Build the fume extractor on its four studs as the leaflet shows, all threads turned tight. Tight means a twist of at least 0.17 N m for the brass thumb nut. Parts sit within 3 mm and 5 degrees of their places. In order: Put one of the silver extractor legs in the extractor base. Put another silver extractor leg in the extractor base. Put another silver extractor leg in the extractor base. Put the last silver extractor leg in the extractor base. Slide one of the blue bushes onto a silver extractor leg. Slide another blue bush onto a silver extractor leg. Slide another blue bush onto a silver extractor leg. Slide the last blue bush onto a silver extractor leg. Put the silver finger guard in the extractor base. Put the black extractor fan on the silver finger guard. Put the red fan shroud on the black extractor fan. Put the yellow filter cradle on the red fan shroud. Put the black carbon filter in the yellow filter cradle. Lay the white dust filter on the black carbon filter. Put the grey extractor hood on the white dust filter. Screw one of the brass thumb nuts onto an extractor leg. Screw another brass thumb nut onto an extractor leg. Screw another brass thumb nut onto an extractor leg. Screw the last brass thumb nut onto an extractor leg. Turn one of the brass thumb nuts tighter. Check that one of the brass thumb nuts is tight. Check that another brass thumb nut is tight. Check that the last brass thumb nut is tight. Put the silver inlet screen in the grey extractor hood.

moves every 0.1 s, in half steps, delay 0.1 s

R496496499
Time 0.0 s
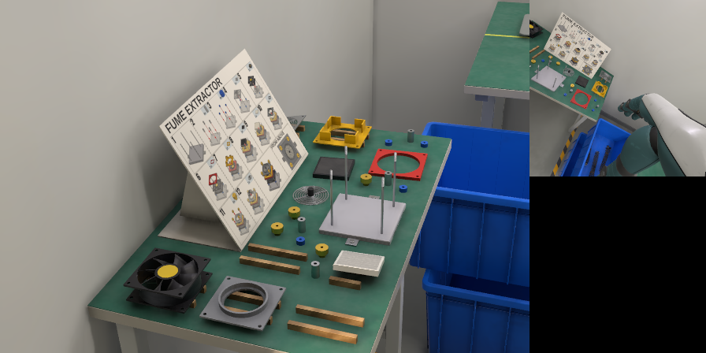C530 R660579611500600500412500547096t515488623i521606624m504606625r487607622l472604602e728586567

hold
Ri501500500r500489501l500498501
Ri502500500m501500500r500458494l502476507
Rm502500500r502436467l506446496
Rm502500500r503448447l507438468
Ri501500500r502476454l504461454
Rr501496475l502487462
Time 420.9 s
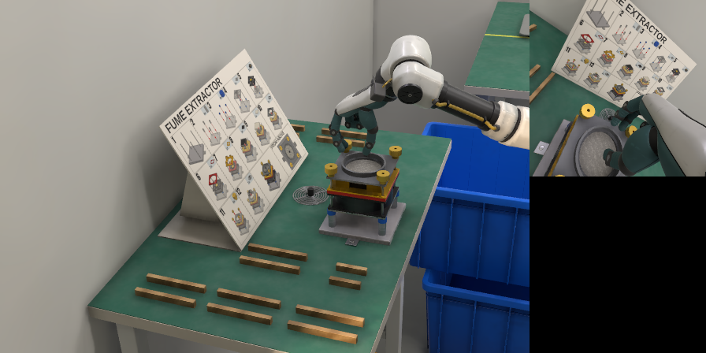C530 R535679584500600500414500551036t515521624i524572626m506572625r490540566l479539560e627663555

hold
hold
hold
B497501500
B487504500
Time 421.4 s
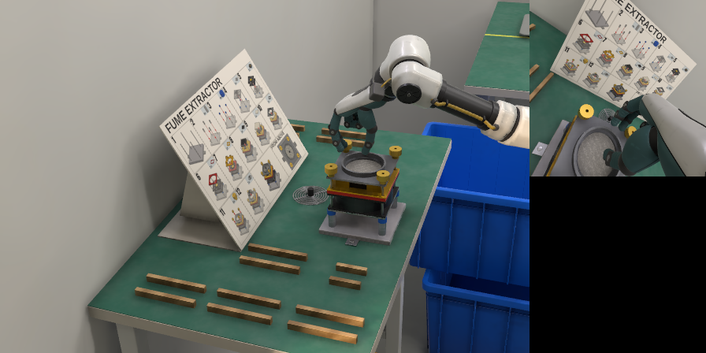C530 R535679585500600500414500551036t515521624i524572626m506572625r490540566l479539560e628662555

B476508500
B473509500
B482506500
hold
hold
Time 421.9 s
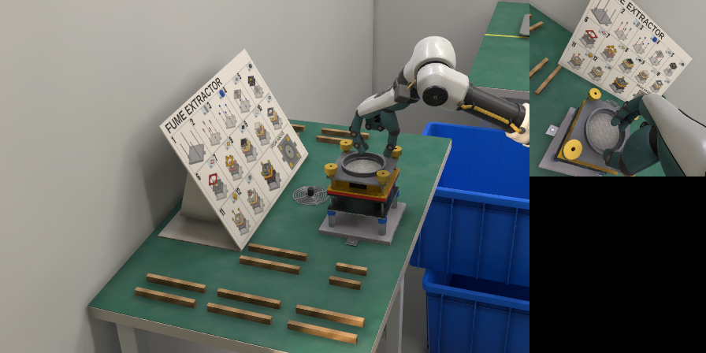C530 R547677579499600501414499551036t515521624i524572626m506572625r490540566l479539560e637662551

hold
hold
hold
hold
hold
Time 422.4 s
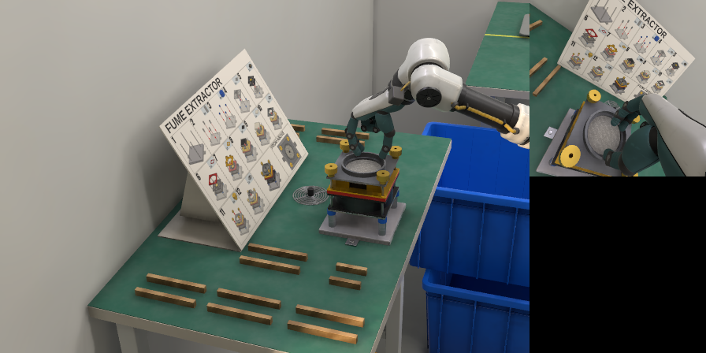C530 R544679580501600500414501551036t515521624i524572626m506572625r490540566l479539560e637663551

hold
hold
hold
R514490508500474500500
R529484515500450500500
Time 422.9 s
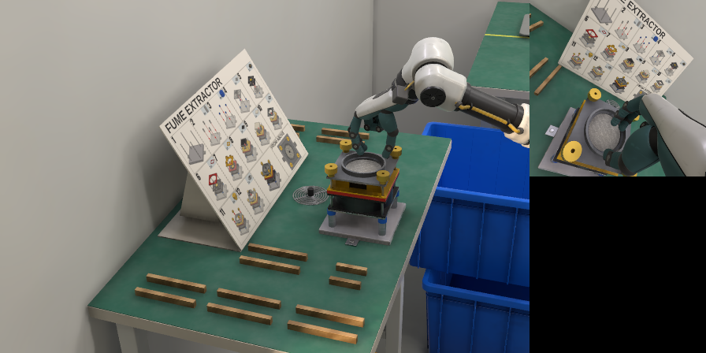C530 R545679581501600500411500546036t515521624i524572626m506572625r490540566l479539560e639661555

R538482520500438500500
R536486518498436500500
R532492519498434500500
R528500519498436500500
R526508520498436500500
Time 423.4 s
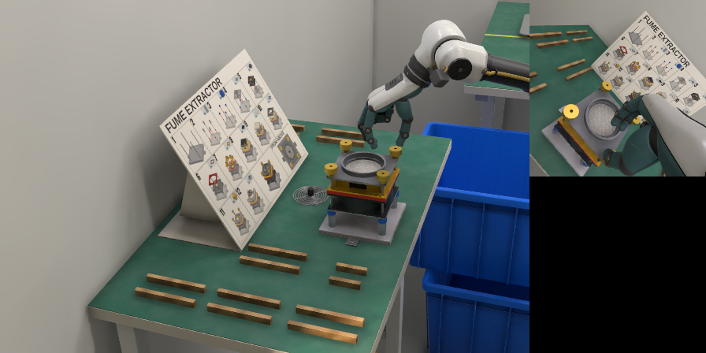C530 R553677586501600501400501497036t515521624i524572626m506572625r490540566l479539560e655642581

R522512519498440502500
R514506512498462502500
hold
R502498500500496500500
hold
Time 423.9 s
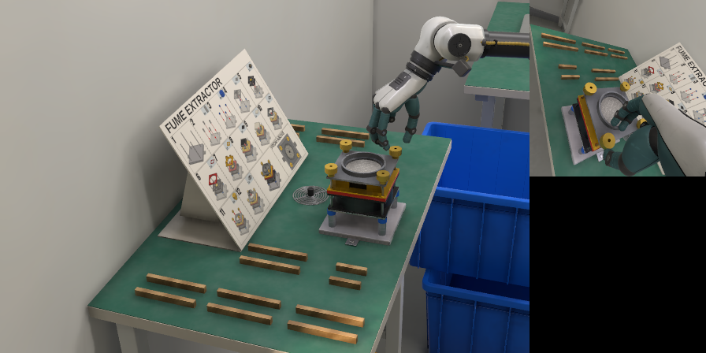C530 R556679589500600500407500464036t515521624i524572626m506572625r490540566l479539560e657634588

hold
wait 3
R499498496
R499498494
hold
hold
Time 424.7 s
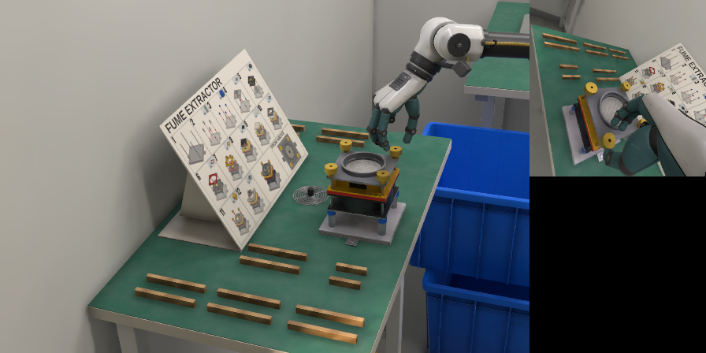C530 R556679589500600500407500464036t515521624i524572626m506572625r490540566l479539560e657634587

hold
R502508498
R502518500
R502520498
R502516498
hold
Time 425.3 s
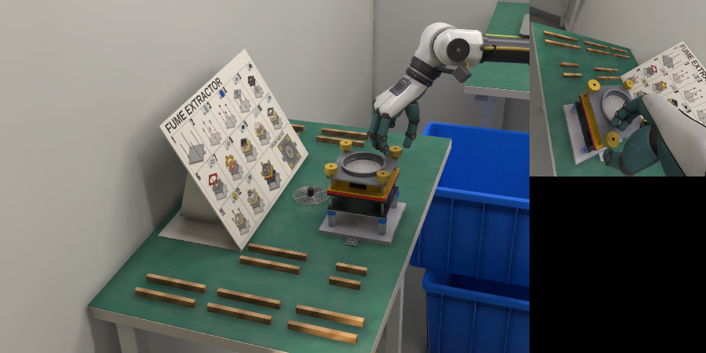C530 R557683589500600500407500463036t515521624i524572626m506572625r490540566l479539560e657637585

hold
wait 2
Rt500501500i500499500
R500498498t500507499i500496499m500497499r500500499l500501499
Rt500505500i500494500m500495500r499500500l500501500
Rt500504500r499500500
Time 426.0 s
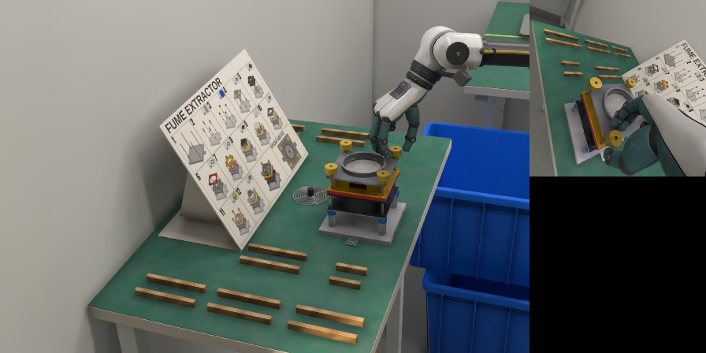C530 R557684589500600500407500463028t515526624i524569625m506570625r490540566l478539559e657637585

Rt500502500i500496500m500496500r500500501
Rt500503500i500495500m500495500
Rt500503500i500495500m500495500r501500500
Rt500503500i500495500m500496500
Rt500499500i500494500m500495500
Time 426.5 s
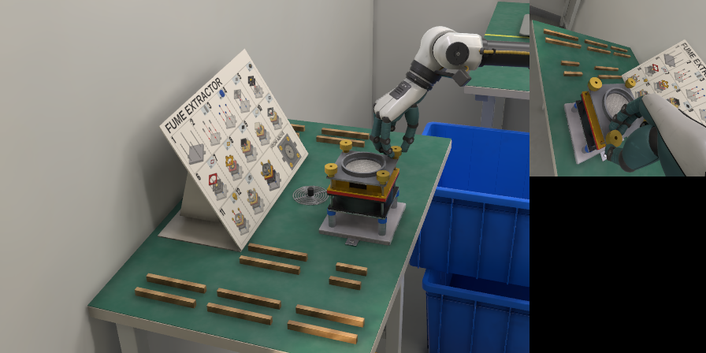C530 R557684589500600500407500464019t515528624i524562626m506564625r490540566l478540559e657637585

Ri500494500m501500500
Rt500510497i499495498m500495498r500500499l501500499
Rt502523493i498492496m500491495r500500497l500500498
Ri498491495m499490495l501500497
Rt502519494m499491496r500500497
R500496498500506500500i498490496m499490496r500500497l501501498
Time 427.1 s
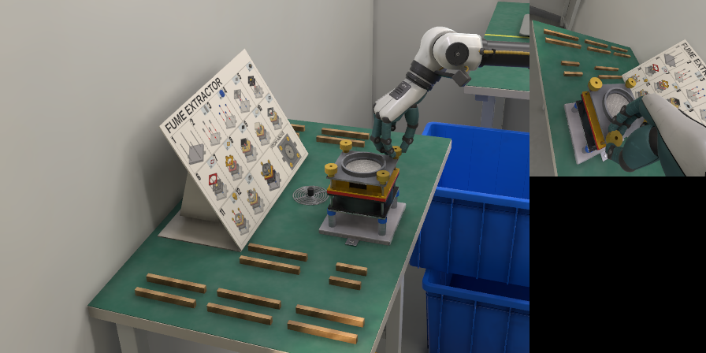C530 R557684589500600500407500463015t515531624i524559625m506563625r491540564l479540557e657637585

R500496498500534500500i498490497l500500498
R500496498500566500500t501519494r499500497l500500498
R498494498500564500500t503522492i498489496m500488495r499500497l500500498
R498494498500536500500t505523492i497488496m500487495l500501498
Rt508526490i497488495m500485493r500501497l500501498
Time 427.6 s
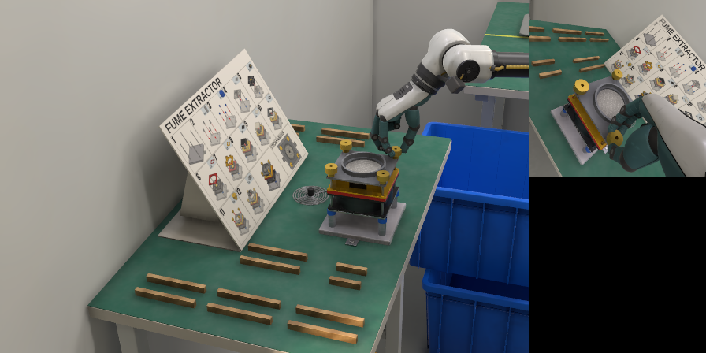C530 R557684589500600499400500499014t511531623i525558625m506563625r490540560l479540554e660642581

Rt510527490l500501498
Rm499485493l500501498
R500496500502504500500r500501499
R500496500502526500500
R498496500500550500500t511527489r500501499
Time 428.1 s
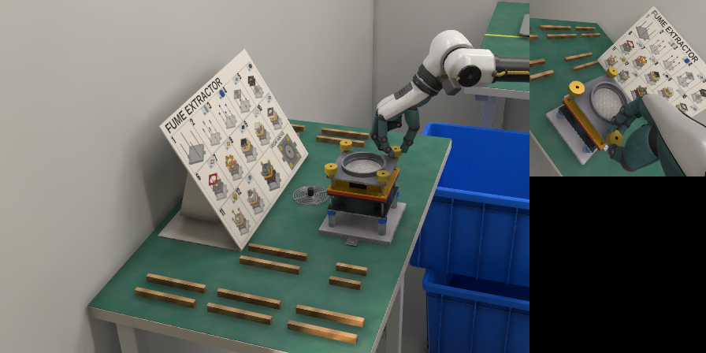C530 R557684589500600500400500504014t511531624i525557625m507563625r490541557l478542551e660644580

R498496500500562500500
R498496502502566500500t515527489m498484493r500501499
R498496502502566500500
R499496504502566498500t520527489m498482492r499501499
R499496508502568498500t512526489i497494497m499481491
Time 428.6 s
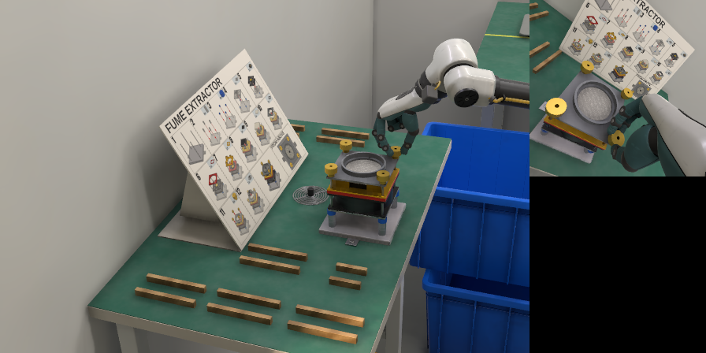C530 R556684588499600499416500554010t516533623i524553623m506564626r490542556l478542551e653659563

R504496510502568498500t501520492i498494498m499478490
R511498502500566498500t494511496i498492497m499485494r500501500
R512498498502562498500i498490496
R511498496501540496500t492512495i498489496m499487494
Ri498487495m500486494
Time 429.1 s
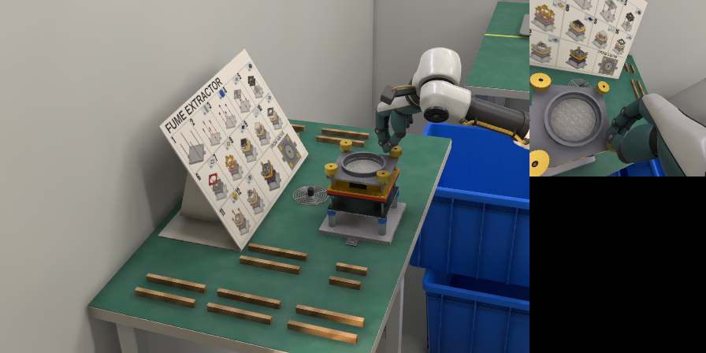C530 R555683590498600500458499591000t526549618i523555624m506558625r490543556l478542551e639664549

R511500496499504496500t493511495
Ri498486495
Rm498485493
R511496494t495508497i497489496m498487494r500500501
R511488494t492494502i499499498m499497497r500499502l500500502
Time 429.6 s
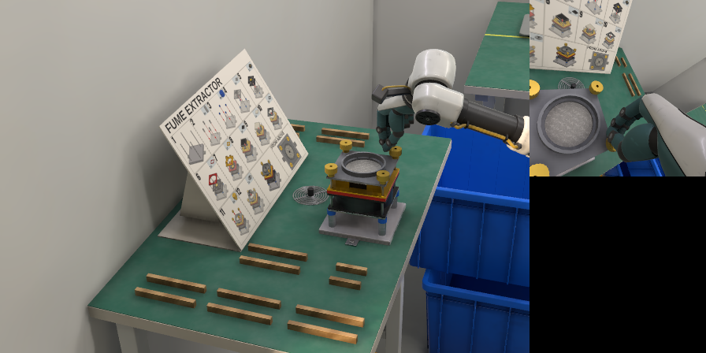C530 R555683590499600500461499592000t526550619i525555626m506558625r490543556l478542551e638664548

R511480494t490478505i500511500m501509499r500499505l501497505
R509476494t489473506i501511500m501512500r500498505l501498504
R503482495t492477504i500514500m500515501r500499504l500499503
Rm500507501l500500502
R498498498t499496500r500500502
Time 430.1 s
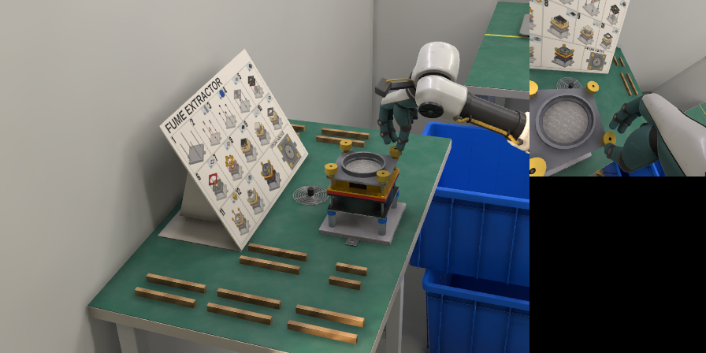C530 R557679590500600500461500592030t515524624i524569625m506571625r490541562l478540556e638664549

Rm500499500r500500502l500500502
Rr500500502
R501494496500496500500t500499500i500501500m500501500r500500502l501500502
R498482486500482500500m500501500
R494472477500464500500
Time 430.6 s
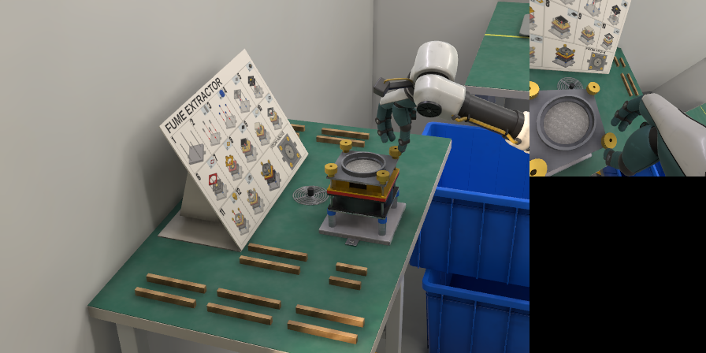C530 R556679589500600500459500591035t515522624i524572625m506572625r490541564l478540559e638664550

R491474469500450500500r500499501
R487486464500442502500
R487492462500438502500r500499501
R487496462500438500500
R487498464500438500500
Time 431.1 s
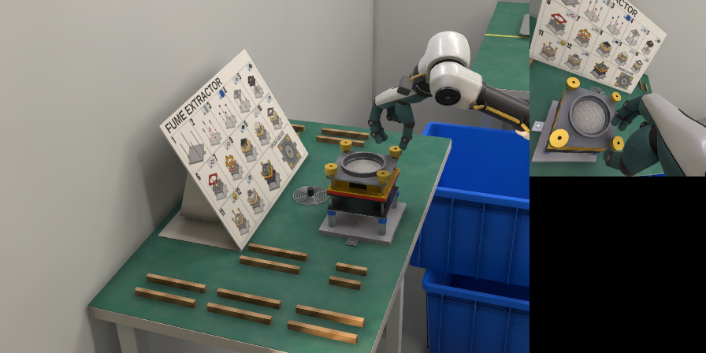C530 R553675581500600500421500562036t515522624i524572625m506573625r490540566l479540559e644662555

R487498462498438500500
R487500462498440500500
R487502462500438500500
R487506462500438500500
R485508462498438500500
